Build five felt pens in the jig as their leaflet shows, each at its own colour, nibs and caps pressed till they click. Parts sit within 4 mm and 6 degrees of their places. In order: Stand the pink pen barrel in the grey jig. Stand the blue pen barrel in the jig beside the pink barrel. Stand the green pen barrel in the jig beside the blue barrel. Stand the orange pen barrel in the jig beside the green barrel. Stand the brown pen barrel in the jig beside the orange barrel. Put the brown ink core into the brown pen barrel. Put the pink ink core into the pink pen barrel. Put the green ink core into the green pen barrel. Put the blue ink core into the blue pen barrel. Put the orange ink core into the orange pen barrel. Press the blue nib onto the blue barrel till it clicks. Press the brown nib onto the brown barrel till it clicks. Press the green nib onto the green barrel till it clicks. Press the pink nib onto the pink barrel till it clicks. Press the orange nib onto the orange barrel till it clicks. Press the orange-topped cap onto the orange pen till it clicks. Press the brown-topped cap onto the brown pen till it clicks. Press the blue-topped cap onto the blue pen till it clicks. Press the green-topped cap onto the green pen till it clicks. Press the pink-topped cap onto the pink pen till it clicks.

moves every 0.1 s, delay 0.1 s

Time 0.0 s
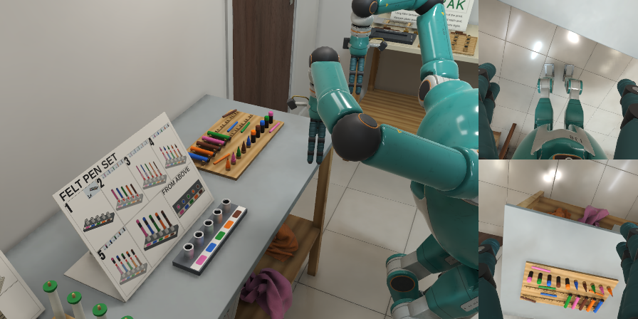C534 R589656595499600501482500402126t500425646i512574647m488574647e652607634 L548669521499600501517500598126t500575645i512426647m488426647e552620446

hold
L503500494500499499500
L507500484500498499500
L512500471500495497500
L517500461499493495500
L520500453499491493500
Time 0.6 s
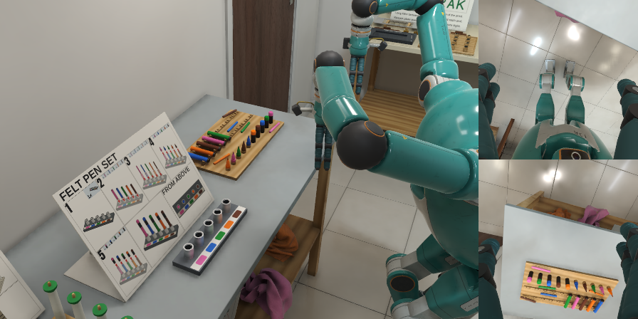C534 R589656595499600500482500402126t500425646i512574647m488574647e652608634 L552669511502600501512499599126t500575645i512426647m488426647e553620439

L522500448499488491500
L524500444500485490500e527504444
L524501442500484489500e534505443
L525500442500484488500e541507443
L525500442501484488500
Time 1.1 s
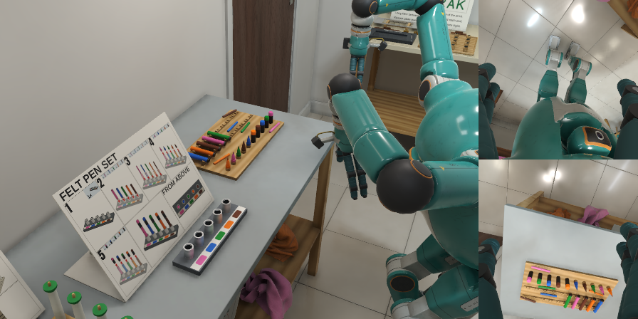C534 R589656595499600500482500402126t500425646i512574647m488574647e652608634 L564669482519598503487499599126t500575645i512426647m488426647e565623410

L524500442502484489500
L524500442502485490500
L523500447502488491500
L521500453502491493500
L517500462501493495500
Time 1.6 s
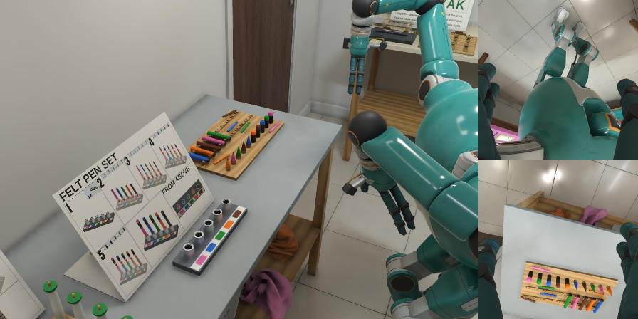C534 R589656595499600500482500402126t500425646i512574647m488574647e652608634 L577669452534593515461499592126t500575645i512426647m488426647e596629384

L512501471501496497500
L507501483500498498500
L503500493
hold
hold
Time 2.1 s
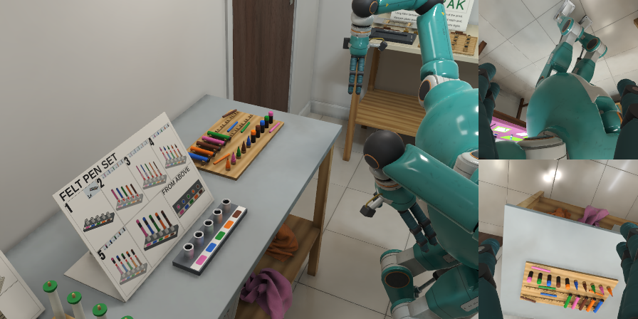C534 R589656595499600501482500402126t500425646i512574647m488574647e652607634 L582669441537591518455500589126t500575645i512426647m488426647e612631378

hold
B505500506
B517501520
B531502537
B544503552
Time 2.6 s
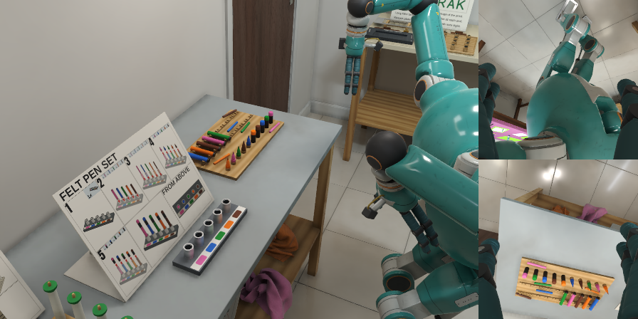C534 R582656593499600501486500401126t500425646i512574647m488574647e646607634 L581669438535592519452500588126t500575645i512426647m488426647e612631378

B551503560
B550503560
B543503552
B532502538
B517501520
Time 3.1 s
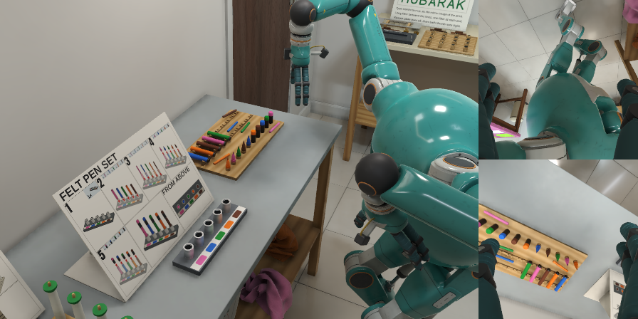C534 R539656576500600501507501400126t500425646i512574647m488574647e595607631 L571669425531591526435500576126t500575645i512426647m488426647e615631373

hold
hold
hold
hold
hold
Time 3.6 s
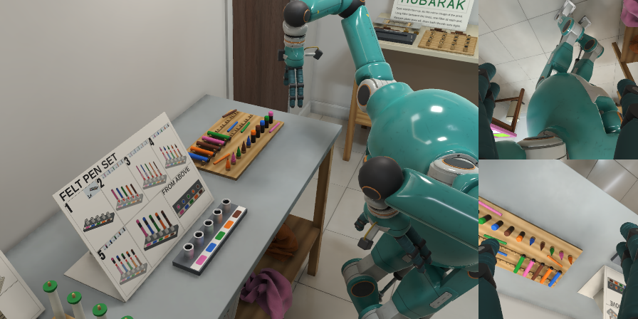C534 R537656574499600500509500400126t500425646i512574647m488574647e587607629 L571669424530591527433500574126t500575645i512426647m488426647e616631372

hold
hold
R493506503502495501500
R485512506504490502500t500504500i500496500m500496500
R479513508507484504500t500512500i500488500m500488500
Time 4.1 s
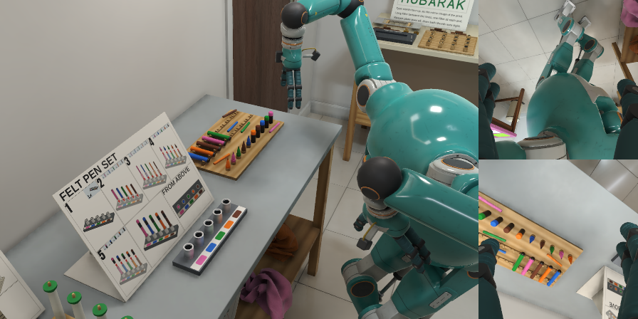C534 R534658575498600502514503401126t500425646i512574647m488574647e586607629 L571669424531591527433500574126t500575645i512426647m488426647e616631372

R476511510509478506500
R477510510509476507500t500510499i500489499m500489499
R479509509509475508500t500507499i500490499m500490499
R480508508508475509500t500506500i500489500m500489500
R480507508507476510500t500506500i500488500m500488500
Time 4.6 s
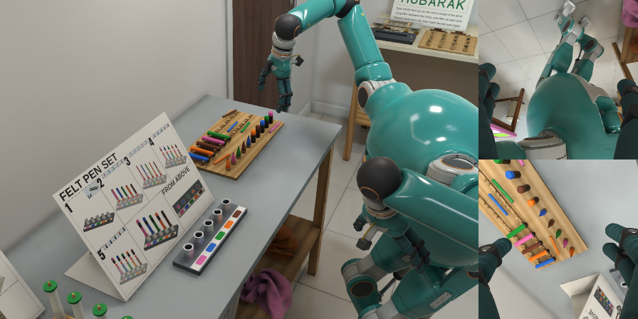C534 R521664581483597515552522417099t500440645i512556646m488556646e582606626 L571669424531591527433500574126t500575645i512426647m488426647e616631372

R481507509506476510500t500506500i500487500m500487500
R481507509505475511500t500507500i500488500m500488500
R480507510505475511500t500508500i500488500m500488500
R478508510504476511500t500509500i500488500m500488500
R474509511503476511500t500509500i500488500m500488500e482577524
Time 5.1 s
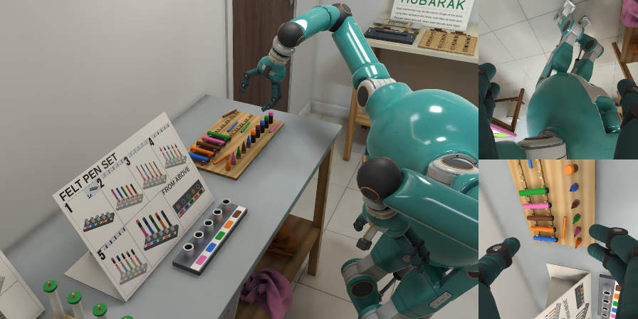C534 R510667586458590512577542452072t500450646i512539647m488539647e580621636 L571669424530591527433500574126t500575645i512426647m488426647e616631372

R471511512502477510500t500509500i500488500m500488500e485576516
R472516513500479504500t500509500i500488500m500488500e494551507
R474520512500480496500t500512500i500489500m500489500e498520502
R476519510502478492500t500512500i500495500m500495500e494502498
R479517508503475490500t500512500i500496500m500496500e488495495
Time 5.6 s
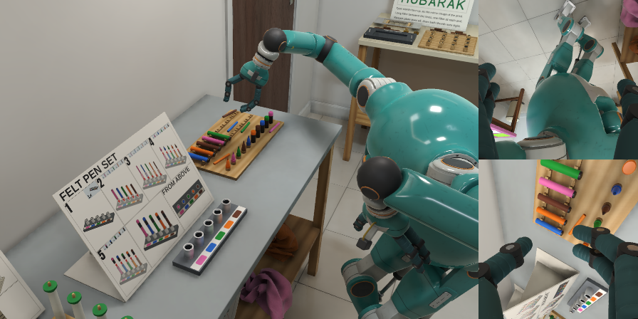C534 R495676593453588493588546487040t500465646i512522647m488522647e575651644 L571669424530591527433500574126t500575645i512426647m488426647e616631372

R481514507503474490500t500512500e482499493
R482512506504474491500t500503499i500496499m500496499e474511490
R484514505505474491500t500509497i500490497m500490497
R484514504506474492500t500502500i500499500m500499500
R485514505508474493500t500510498i500495499m500495499
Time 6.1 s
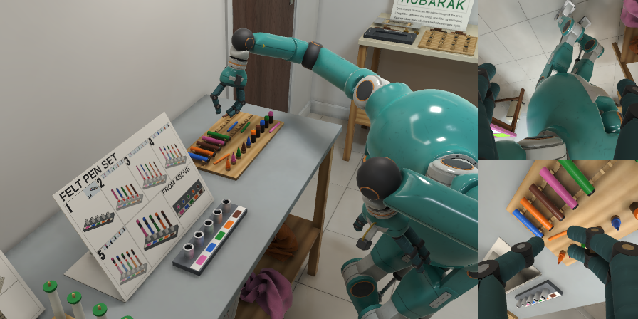C534 R486684596477596482590528534020t500478644i512515645m488515645e563655639 L570669424531591527433500574126t500575645i512426647m488426647e616631372

R485514505509474494500t500499502i500505502m500505502
R485515504509474494500t500500501i500504501m500504501e475502482
R485517504509474495500e479495484
R486520504510474496500e483495486
R487524504510475497500
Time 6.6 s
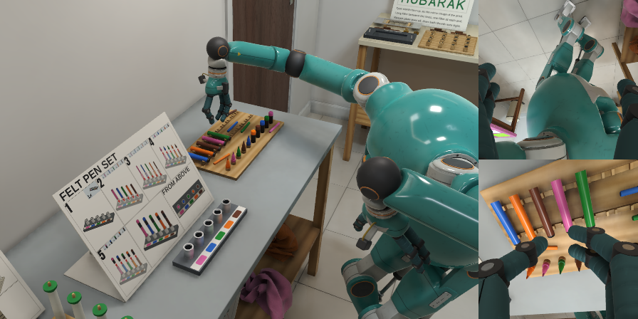C534 R478693599496600491564509576022t500480645i512519646m488519647e548658630 L570669424531591527433500574126t500575645i512426647m488426647e616631372

R491524503507483499500
R496523502504491500500
R499514501
hold
hold
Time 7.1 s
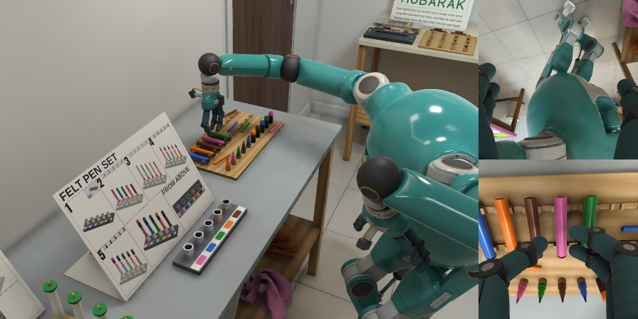C534 R475703600500600500546500589022t500480645i512519647m488519647e544660626 L571669424531591527433500574126t500575645i512426647m488426647e616631372

R500500500
R500501500
R500506501502501499500
R501512501504501497500
R501516501504501497500
R500517501503501499500
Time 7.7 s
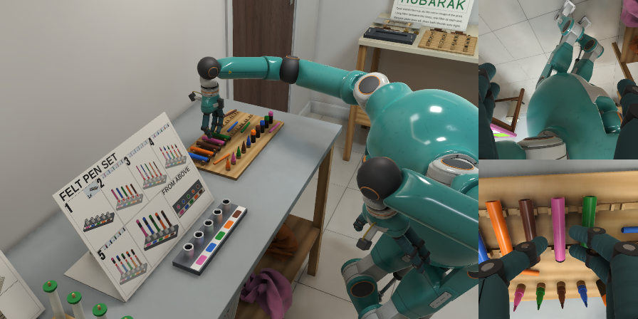C534 R476706601503600504547495588022t500480645i512519647m488519647e543661625 L571669424531591527433500574126t500575645i512426647m488426647e616631372

R500515501
R501512500t500504500i500496500m500496500
R500508500t500505500i500495500m500495500
R500504500i500495500m500495500
R500502500t500505500i500495500m500495500
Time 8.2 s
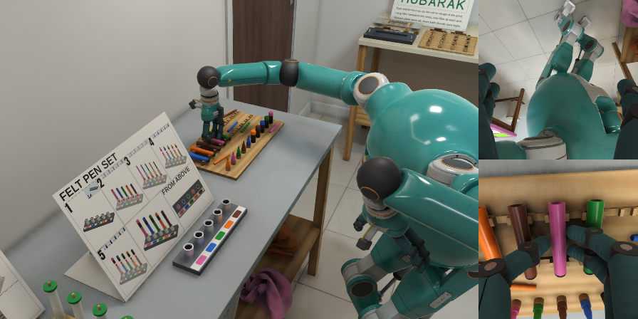C534 R476713601503600506547494588016t500483645i512516647m488516647e543664625 L571669424531591527433500574126t500575645i512426647m488426647e616631372

R500501500t500505500i500495500m500495500
Rt500503499i500497499m500497499
R500502500t500510495i500492496m500492496
Rt500517491i500487494m500487494
Rt500518491i500486494m500486494
hold
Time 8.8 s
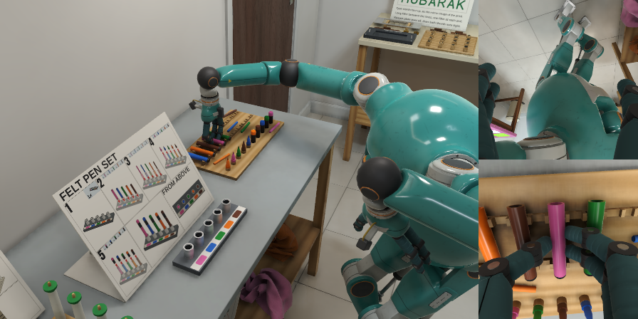C534 R476713601503600506547494588010t500486645i512514646m488514646e543664625 L571669424531591527433500574126t500575645i512426647m488426647e616631372

Ri500486494m500486494
R500500500
R500495500
R500488500
R499478500
R499471500
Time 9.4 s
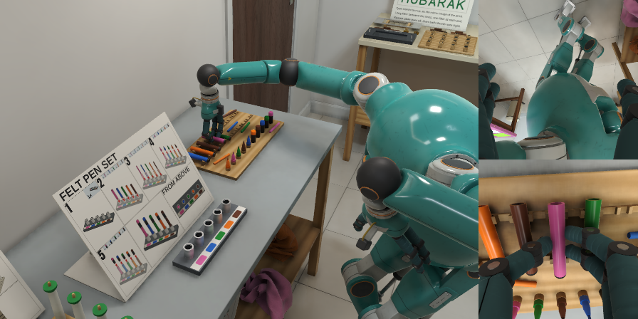C534 R476710601503600506547494588010t500486645i512514646m488513646e543663625 L570669424531591527433500574126t500575645i512426647m488426647e616631372

R500462500501500500500e496476498
R500453499501499501500e497465498
R500445494502498505500e500460499
R500443486504496509500e502462499
R500453470505494512500e498474494
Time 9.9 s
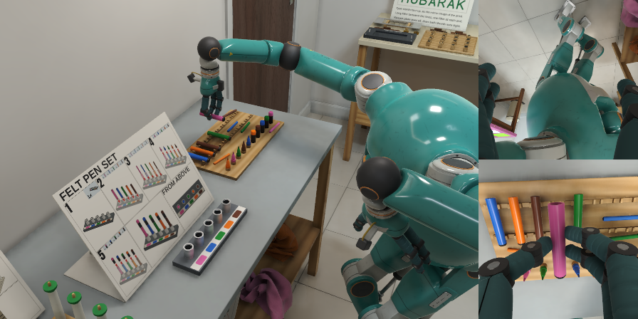C534 R475685599497600508546494589010t500486645i512513646m488513646e542649624 L571670424531591527433501574126t500575645i512426647m488426647e616631372

R499466454506494514500e493484488
R498485443506493515500
R498499439506492517500
R499507438505492519500
R499509438505492520500
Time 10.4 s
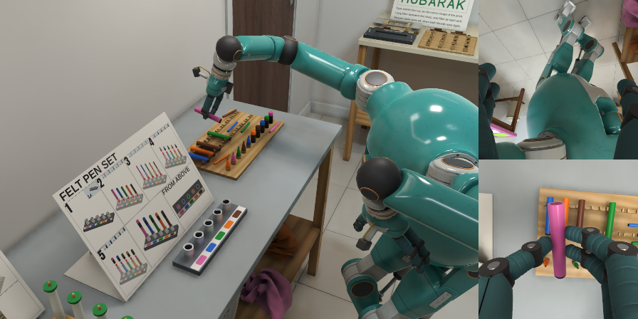C534 R473674572467593518535494593010t500486645i512513646m488513646e537642618 L570669424531591527433501574126t500575645i512426647m488426647e616631372

R499509438505491521500
R499509438504491521500
R498510438503491522500
R498510438503491523500
R499510438503491522500e482506457
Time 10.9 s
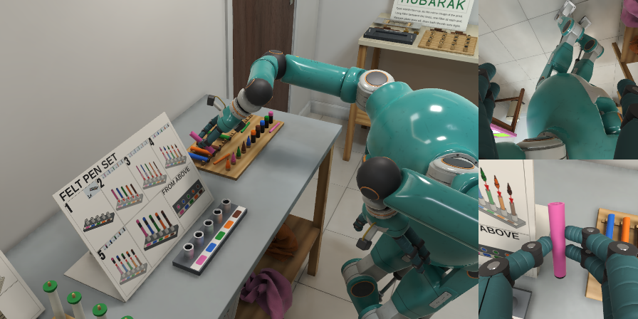C534 R470678538431570518522497598010t500486645i512513646m488513646e526648602 L571669424531591527433500574126t500575645i512426647m488426647e616631372

R499511439502492522500e485493453
R498511439501492522500e489482448
R498510439501492521500e493478441
R497511440500492519500e498479434
R497513441500493518500e503485432
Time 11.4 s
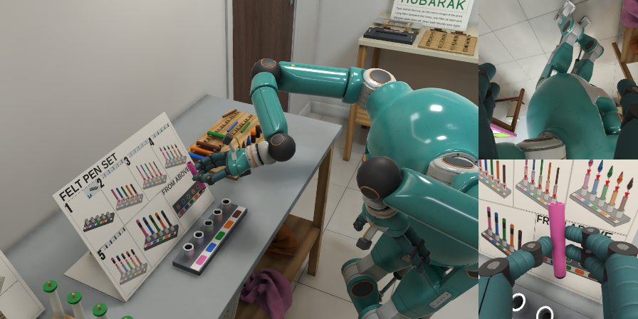C534 R468683503407535508508498600010t500486645i512513646m488513646e518643574 L571669424531591527433501574126t500575645i512426647m488426647e616630372

R496511441500494517500e511487426
R496512442499495515500e518492426
R497513448499495512500e522499434
R498517457499496509500e522509445
R498518472499498506500e516515463
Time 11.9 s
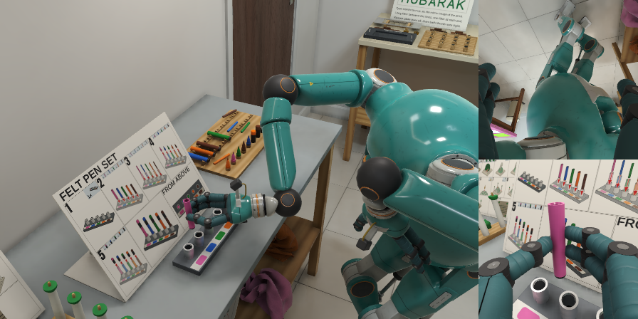C534 R466689472400506497497499600010t500486645i512513646m488513646e524638535 L571669424531591527433500574126t500575645i512426647m488426647e616631372

R499520486
R499513495500500500500
hold
hold
hold
hold
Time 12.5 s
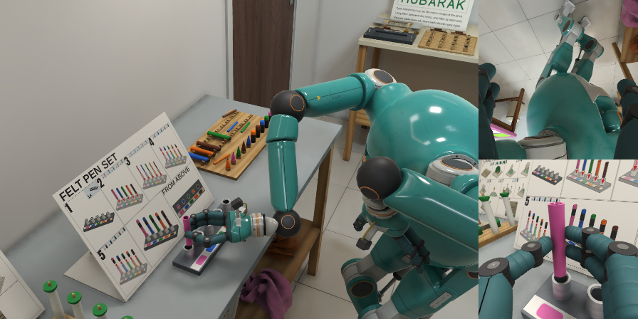C534 R465695466400502496496500600010t500486645i512513646m488513646e529645524 L571669424531591527433500574126t500575645i512426647m488426647e616632372

R500501501
hold
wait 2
R499501500500500502500
R498502501499500504500
R499504500
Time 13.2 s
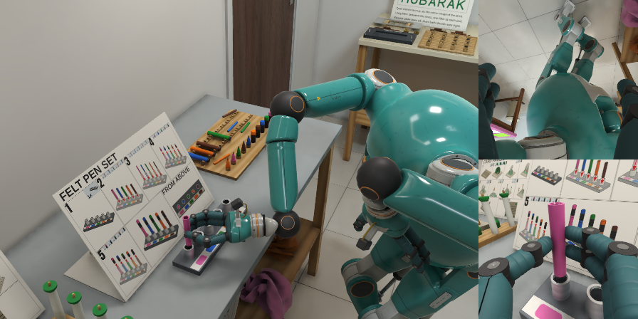C534 R465695466400500496496500600010t500486645i512513646m488513646e529645524 L571669424531591527433500574126t500575645i512426647m488426647e616632372

R499505500
R500505500
R500506500
R500508500
R500510500
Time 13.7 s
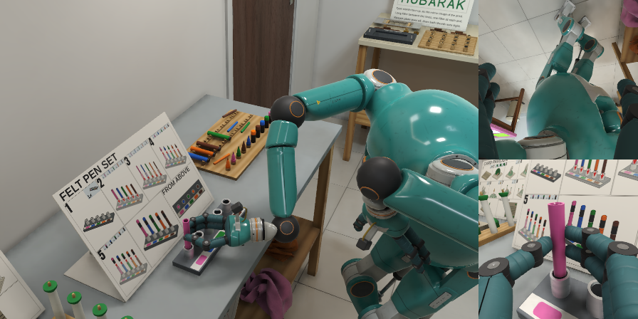C534 R464698466400499496496500600010t500486645i512513646m488513646e529648523 L571669424531591527433500574126t500575645i512426647m488426647e616632372

R500511500
R500510500
R500506500
hold
R500500500
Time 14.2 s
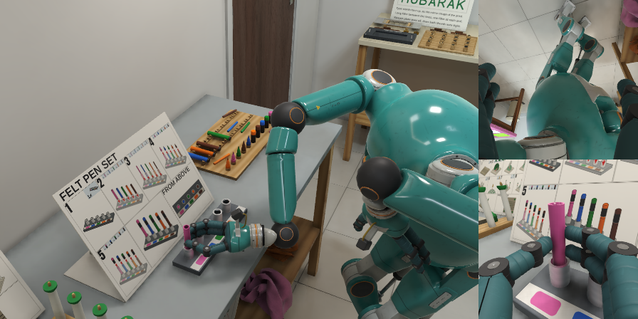C534 R464703466400499496496500600010t500486645i512513646m488513646e529652523 L571669424531591527433500574126t500575645i512426647m488426647e616632372

hold
Rt500513495i500489496m500489496
Rt500504499i500496499m500496499
Rt500499500i500501500m500501500
R500500500t500498500i500502500m500502500
Rt500497500i500504500m500503500
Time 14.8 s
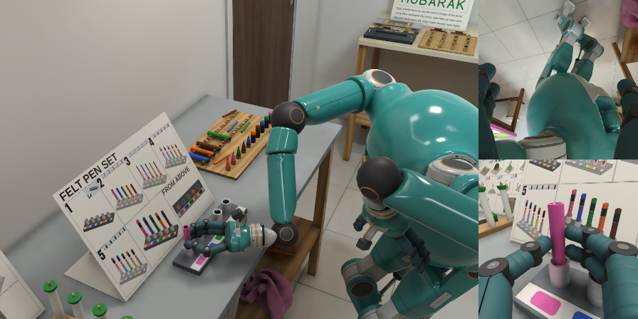C534 R464703466400499496496500600013t500484645i512515646m488515646e529652523 L571669424531591527433500574126t500575645i512426647m488426647e616632372

Rt500497500i500504500m500504500
hold
Rt500498500
Rt500498500i500501500m500502500
Rt500498500i500501500
